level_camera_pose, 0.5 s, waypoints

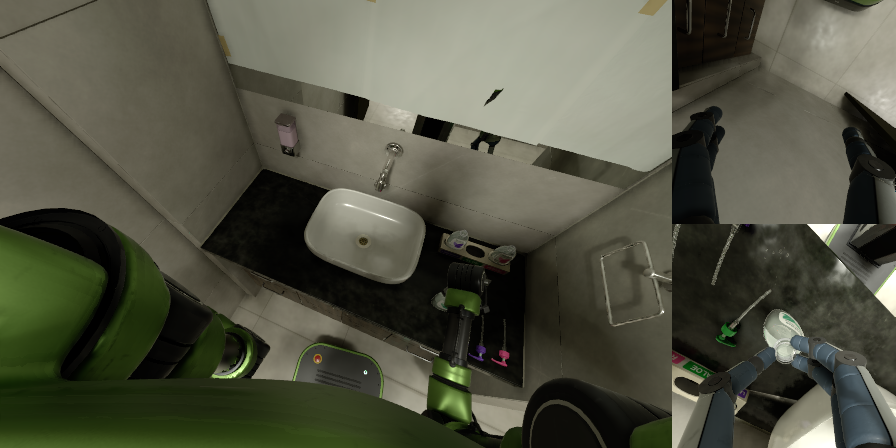R 390 813 228, 0 100 0, -94 0 -34, 14, tips 0 -16 145, 12 16 147, -12 14 146. L -550 833 173, -17 98 11, -5 10 -99, 126, tips 0 75 145, 12 -74 147, -12 -74 146. Base. Camera 955, 0 85 52, 100 0 0
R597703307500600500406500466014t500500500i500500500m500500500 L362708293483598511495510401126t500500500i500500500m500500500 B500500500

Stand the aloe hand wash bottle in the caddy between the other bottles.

R607688317500600500406500467000t500509497i500491497m500493497 Lm500499500
